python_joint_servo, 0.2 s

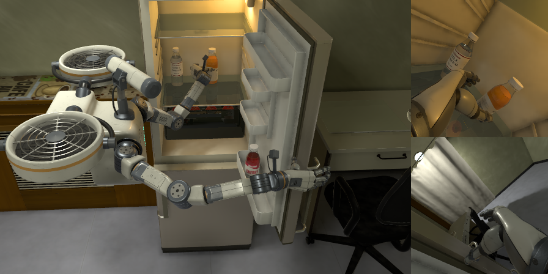R joints 83 45 -54 46 -71 37 -139, 701 -298 1192, 53 83 -17, 85 -53 0, 96, tips 15 -12 123, 21 106 124, 4 106 125, -13 107 122, -28 104 102. L joints 39 32 29 85 128 76 -60, 388 681 1112, 52 81 -27, 84 -54 1, 86, tips 15 4 125, 21 -97 126, 4 -97 125, -12 -98 122, -27 -97 106. Torso joints 551. Camera 294 -1293 2011, 4 82 -57, 100 -5 0
right.servo_j([1.452, 0.789, -0.939, 0.799, -1.231, 0.638, -2.433])
right.gripper.move(0.096)
right.move_thumb(0.015, -0.012, 0.123)
right.move_index(0.021, 0.106, 0.124)
right.move_middle(0.004, 0.106, 0.125)
right.move_ring(-0.013, 0.107, 0.122)
right.move_little(-0.028, 0.104, 0.102)
left.servo_j([0.677, 0.555, 0.502, 1.483, 2.226, 1.328, -1.056])
left.gripper.move(0.086)
left.move_thumb(0.015, 0.004, 0.125)
left.move_index(0.021, -0.097, 0.126)
left.move_middle(0.004, -0.097, 0.125)
left.move_ring(-0.012, -0.098, 0.122)
left.move_little(-0.027, -0.097, 0.106)
torso.move(0.551)

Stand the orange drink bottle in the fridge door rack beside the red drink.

left.servo_j([0.728, 0.590, 0.488, 1.344, 2.217, 1.264, -0.996])
left.move_little(-0.028, -0.099, 0.106)
